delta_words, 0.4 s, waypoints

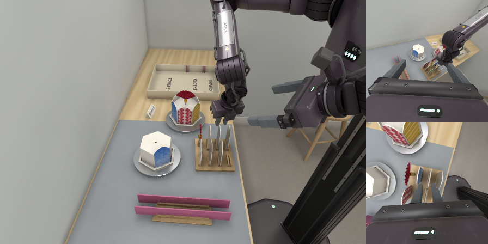R 155 585 689, -7 96 29, 97 0 25, 22. L 193 305 422, -58 54 61, 62 -19 76, 110. Base. Camera 757, 1 65 76, 100 -1 0

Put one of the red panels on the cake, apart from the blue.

R right 47 down 15 away 19 cw 16 L right 0 tipaway 0 B500500500
